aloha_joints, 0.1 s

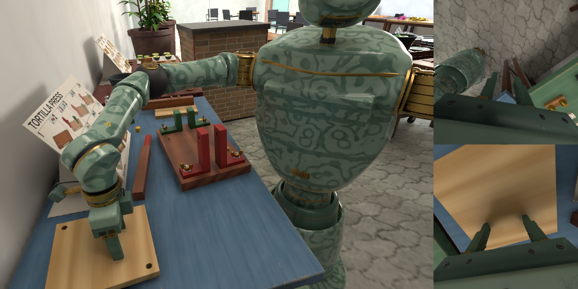R joints 110 27 -109 60 -106 94 43, 659 -234 41, 1 0 -100, -64 -77 0, 70. L joints 117 68 -91 122 141 -120 -1, 441 305 143, 0 0 -100, 99 -11 0, 36. Torso joints 202. Base. Camera 827 153 483, -70 -50 -51, -57 82 -3
[2.050, 1.181, -1.581, 2.121, 2.458, -2.091, -0.014, 0.33, 1.926, 0.468, -1.896, 1.050, -1.848, 1.636, 0.756, 0.63, 0.202, 0.000, 0.000, 0.000]

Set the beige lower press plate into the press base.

[2.052, 1.180, -1.581, 2.119, 2.461, -2.093, -0.014, 0.33, 1.922, 0.495, -1.891, 1.166, -1.864, 1.615, 0.854, 0.64, 0.202, 0.000, 0.000, 0.000]
